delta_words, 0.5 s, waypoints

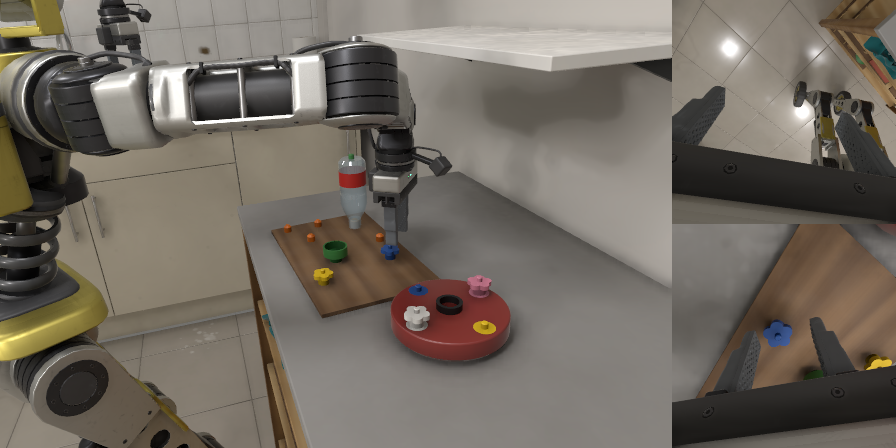R 85 380 825, 0 100 -1, -39 -1 -92, 50. L -509 127 1255, 0 100 0, 73 0 -69, 110. Base. Camera 450, -3 40 92, 100 7 0

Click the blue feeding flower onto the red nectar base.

R left 11 down 11 away 17 tipaway 0 L right 0 B500500500
